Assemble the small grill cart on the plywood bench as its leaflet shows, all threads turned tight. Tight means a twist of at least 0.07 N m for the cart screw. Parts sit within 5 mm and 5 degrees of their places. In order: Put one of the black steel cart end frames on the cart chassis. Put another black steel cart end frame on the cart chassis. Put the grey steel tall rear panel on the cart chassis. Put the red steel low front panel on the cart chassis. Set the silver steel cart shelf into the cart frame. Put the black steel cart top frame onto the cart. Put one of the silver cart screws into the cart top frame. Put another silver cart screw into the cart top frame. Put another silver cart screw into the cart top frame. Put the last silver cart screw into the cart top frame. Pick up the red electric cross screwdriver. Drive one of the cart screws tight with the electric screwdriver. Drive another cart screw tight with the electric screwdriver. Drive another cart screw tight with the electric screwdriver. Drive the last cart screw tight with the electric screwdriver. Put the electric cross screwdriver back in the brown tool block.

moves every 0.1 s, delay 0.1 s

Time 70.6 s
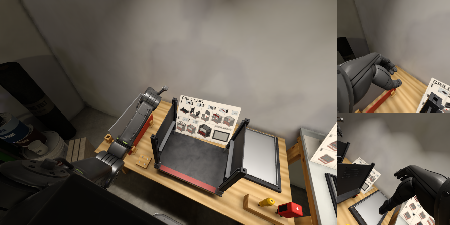C548 R629611270484586549506451587081t513490603i518589604m503590605r489590602l476588586e587603177 L482627397541577550568511428022t513478604i517443605m504443605r489443602l477441592e445616293 E524549

L487505498500497499500
L472512499499494498500t500501500i500499501r500499501l500499500
L455519499498491497500
L444524499498489497500m500499500r500498500l500498500
L438527498498488497500r500499500
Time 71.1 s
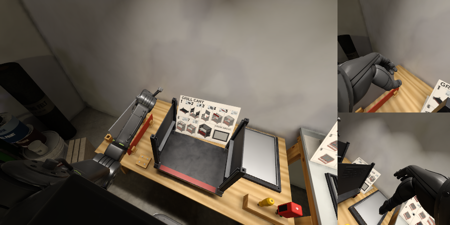C548 R629611270483585549506451587081t513490603i518589604m503590605r489590602l476588586e587603177 L474631397539576551573508432023t513479604i517442606m504443605r489442602l477441592e442617291 E524549

L436527498498487497500e478502488
L435528498498486496500e479500489
L435528498498486497500e481499491
L435528498498486497500e483498493
L436528498498487497500
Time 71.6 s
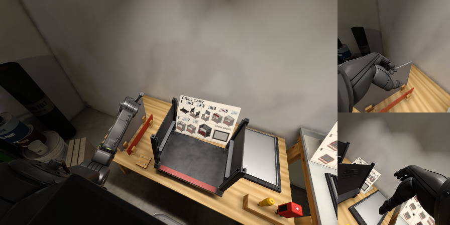C548 R629611270484585549506451587081t513490603i518589604m503590605r489590602l476588586e587603177 L449642396533576555584503446024t513479604i517442606m504442605r489441602l477440592e434618286 E524549

L439530498498487497500
L444532498498488497500
L460534498499491498500
L477533499
L491525499
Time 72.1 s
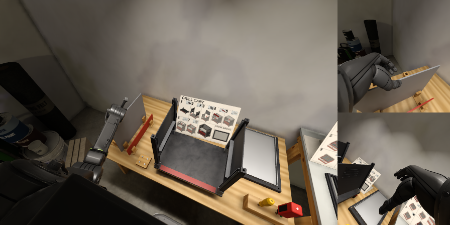C548 R629611270484585549506451587081t513490603i518589604m503590605r489590602l476588586e587603177 L427655396528576558591498459024t513479604i517442606m504442605r489441602l477439592e430617285 E524549

hold
hold
hold
hold
L501507505
L504514510
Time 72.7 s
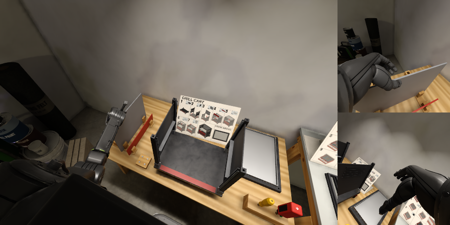C548 R629611270484585549506451587081t513490603i518589604m503590605r489590602l476588586e587603177 L426660396527576559592498460024t513479604i517442606m504442605r489441602l477439592e431617286 E524549

L504522511
L504525508
L502526504
L500525500
L499523499
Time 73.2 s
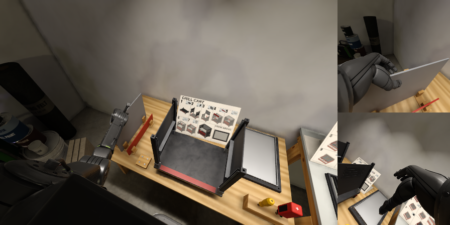C548 R629611270484586549506451587081t513490603i518589604m503590605r489590602l476588586e587603177 L427668399527576559592498460024t513479604i517442606m504442605r489441602l477439592e435616291 E524549

L499519499
L499513499
hold
L499505499
hold
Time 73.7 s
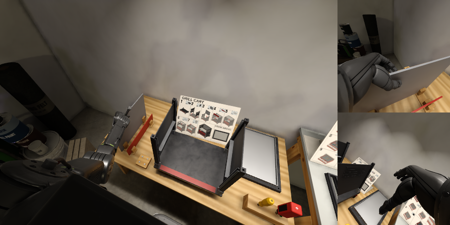C548 R629611270483585549506451587081t513490603i518589604m503590605r489590602l476588586e587603178 L427674400527577558592498460025t513480604i517442606m504442605r489441602l477439592e438615295 E524549

hold
hold
Li500505500m500504500r500504500l500503500
Li500507500m500505500r500506500l500504500
Li500507500m500505500l500504500
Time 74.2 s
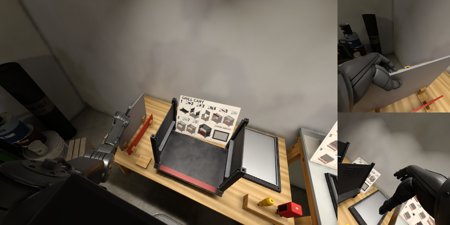C548 R629611270484585549506451587081t513490603i518589604m503590605r489590602l476588586e587603178 L427674400527578557591498460023t513480604i517444606m504444606r489443602l477441592e438614295 E524549

Lt500499500i500507500m500505500r500506500l499505500
L499503497502499499500i500507500m500505500r500506500l499506500
Li500507500m500505500r500506500l500506500
Lt500499500i500507499m500506500r500506500l500507499
Lm500506500r500506500l500507499
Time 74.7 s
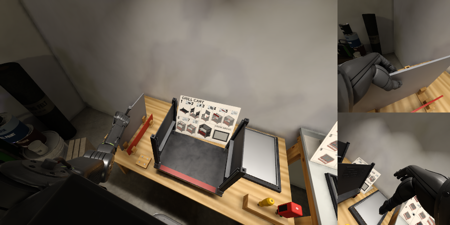C548 R629611270484585549506451587081t513490603i518589604m503590605r489590602l476588586e587603177 L427674400527578557591498460016t513481605i517454606m504451606r489451603l477448592e438614295 E524549

Lm500506500l500506500
Lt500490498i500504498m500501498r500507500l500508500
Lt502475492i499512495m500503497
Lt504461482i498519490m500507495
Lt506455473i498520487m500509494
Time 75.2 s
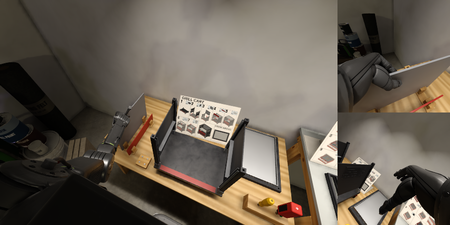C548 R629611270484585549506451587081t513490603i518589604m503590605r489590602l476588586e587603177 L427674400527578556591497459006t513478604i517463604m504457604r489460603l477458592e438614295 E524549

hold
Lt507455472i496522484m501507497r502507496
hold
hold
Lr502505497
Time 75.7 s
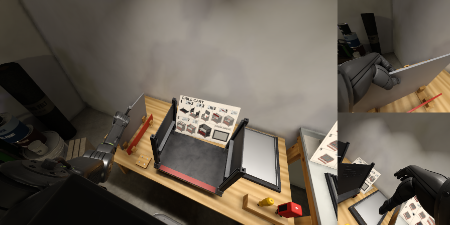C548 R629611270483585549506451587081t513490603i518589604m503590605r489590602l476588586e587603178 L428674400528578556591497458000t513475604i517464603m503463602r489462602l477460592e437614295 E524549

Lm501507496
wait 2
L496498498
L497490498e495504492
L497481498
L498472498
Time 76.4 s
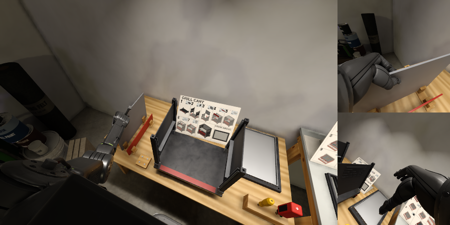C548 R629611270483586549506451587081t513490603i518589604m503590605r489590602l476588586e587603177 L427674399527578556591497459000t513475604i518464603m504463602r490462602l477460592e437614294 E524549

L499462499
L500454498
L500452498
L500451497i496523484m501508495r501504497
L500462498
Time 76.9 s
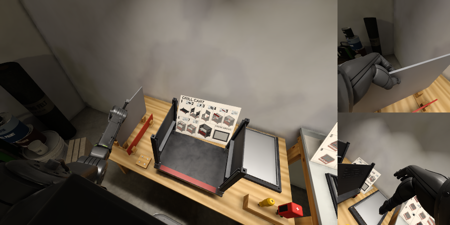C548 R629610270484586549506451587081t513490603i518589604m503590605r489590602l476588586e587603177 L427657399527577557592498460000t513474604i518463604m504462603r490462602l477460592e432616289 E524549

hold
Lt507458473i496526482m501510494r500503498
hold
Li495527481r500501499
hold
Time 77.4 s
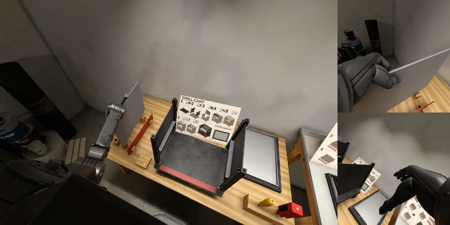C548 R629610270484586549506451587081t513490603i518589604m503590605r489590602l476588586e587603177 L427652399527577558592498460000t514473604i518462604m504462603r490463601l477460592e431616288 E524549

L500493497501501499500
L501480496501505500500
L502462494501509500500m501510493r500501500e479495495
L504444492502513500500e470491494
L507432490502516500500e464487495
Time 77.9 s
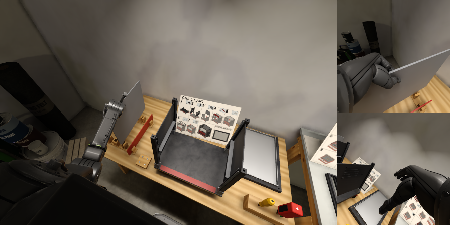C548 R629610269484586549506451587081t513490603i518589604m503590605r489590602l476588586e587603176 L428644398530577556589498454000t514473604i518462604m504462603r490462601l477460592e427615287 E524549

L509426489502519500500e463483499
L510423489501520501500e463479504
L511422491501520501500e466476509
L513422493501520501500e470473514
L516423495502519500500t506458473m501511493r500500501e475472519
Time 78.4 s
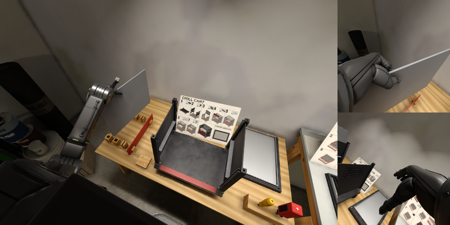C548 R629611270484586549506451587081t513490603i518589604m503590605r489590602l476588586e587603177 L432615395542577547575500433000t514473604i518462604m504462603r490462601l477460592e413607289 E524549

L518423497502519500500e477467524
L521423500502519500500e472456527
L523424502501519501500m501510492r501506497e467442529
L525425503501519501500e466432529
L526426504501518500500e473429529
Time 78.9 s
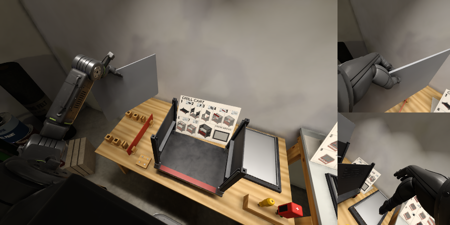C548 R629611270484586549506451587081t513490603i518589604m503590605r489590602l476588586e587603177 L440590395550578537557502418000t514473604i518462604m504463602r490463602l477460592e405594296 E524549

L529428504501518500500e483433528
L533431503501519500500e496443528
L542441500501520500500i495527480m501510493r501503498e507456528
L552452496501521500500e515468527
L562468491501521499500e519478525
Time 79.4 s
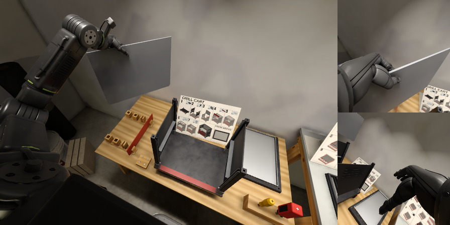C548 R629610270484586549506451587081t513490603i518589604m503590605r489590602l476588586e587603177 L454565397557579523534504406000t514473604i518462604m504463602r490464601l477460592e399570308 E524549

L568480488501521499500e524487524
L572489485501521499500e530497524
L574493484501521500500e533498524
L574495484501521500500e536499524
L574496484501521500500e538498523
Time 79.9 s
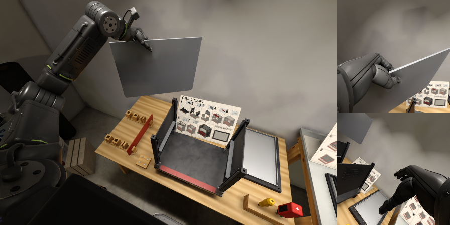C548 R629611269484586549506451587081t513490603i518589604m503590605r489590602l476588586e587603177 L482559392560580507506504400000t514473604i518462604m504463602r490464601l477460592e409565318 E524549

L574496484501520500500
L574496484501520500500
L574496483501520500500t505458473i495528480r501502499
L574497483501520500500
L574497483501520500500
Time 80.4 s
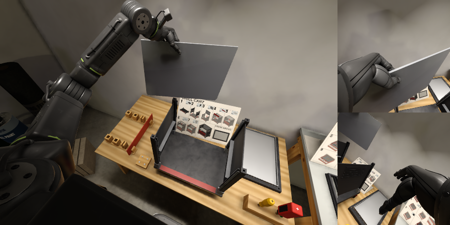C548 R629610269484586549506451587081t513490603i518589604m503590605r489590602l476588586e587603176 L511559386558581491478505403000t514473604i518462604m504463602r490464601l477460592e425564327 E524549

L572498484501520500500
L567501484501517500500
L558506485501514500500
L543512487i495528479m501511492r500502499
L528514489e519505499
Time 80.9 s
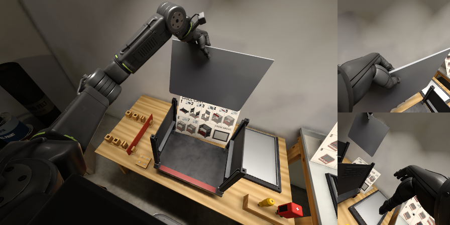C548 R629611269484586549507451587081t513490603i518589604m503590605r489590602l476588586e586603176 L539562380553582478454506411000t514474604i518462604m504463602r490464602l477460592e449564332 E524549

L514511493e510505499
Le503503499
hold
hold
hold
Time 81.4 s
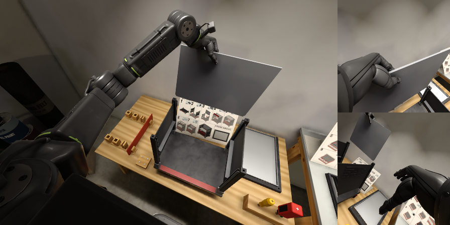C548 R629610269484586549506451587081t513490603i518589604m503590605r489590602l476588586e586603176 L544565378553582478453506412000t514474604i518463604m504463602r490464601l477460592e451565332 E524549

hold
L498497498
hold
L497496498499500498500
hold
L497496498
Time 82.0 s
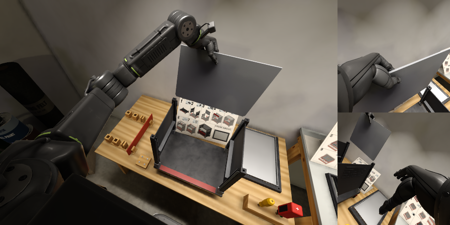C548 R629610269484585549506451587081t513490603i518589604m503590605r489590602l476588586e586603176 L544565378553582478453506412000t514474604i518463604m504463602r490464601l477460592e451565332 E524549

hold
Lt504458473r501501499
hold
L498498498500501500500
L497502498500502499500
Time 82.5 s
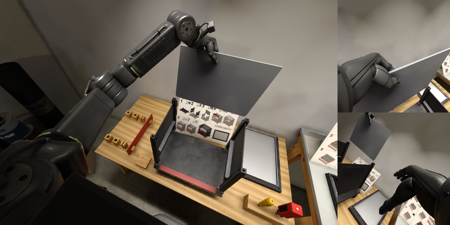C548 R629610269484585549506451587081t513490603i518589604m503590605r489590602l476588586e586603176 L544565378554581477453506412000t513474604i518463604m504463602r490463601l477460592e451565332 E524549

L497507498500503499500i495528478r499500500
L497510498
L497509498
L498507498r501502500
L498505498
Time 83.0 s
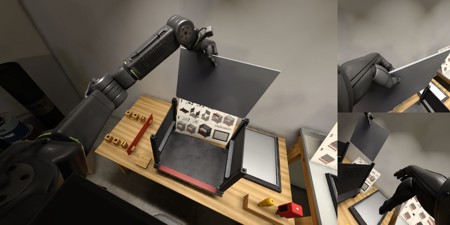C548 R629610269484586549506451587081t513490603i518589604m503590605r489590602l476588586e586603176 L544568378553581476451506413000t513474604i518463604m504463602r489463602l477460592e450567331 E524549

L498504498
L498503499
L498503499
L498503499499500498500
L497503499
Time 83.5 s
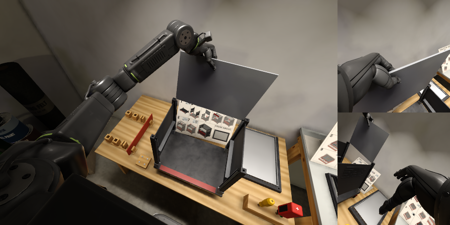C548 R629610269484585549506451587081t513490603i518589604m503590605r489590602l476588586e586603176 L544571378553581476451506413000t513474604i518463604m504463602r490463602l477460592e450569331 E524549

L495503500
L494503500499500498500
L493503500499500497500
L494503500
L494503500
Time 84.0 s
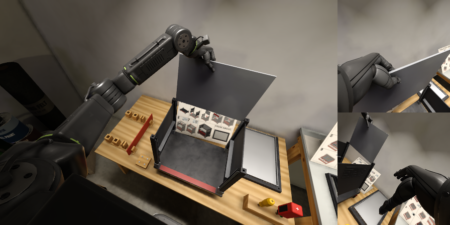C548 R629610269484585549506451587081t513490603i518589604m503590605r489590602l476588586e586603176 L543574378554580475451506413000t513474604i518463604m504463602r490463602l477460592e449571330 E524549

hold
hold
hold
L498498499499500499500
L497501500498500499500
L496505502497500499500i495529477r500500499
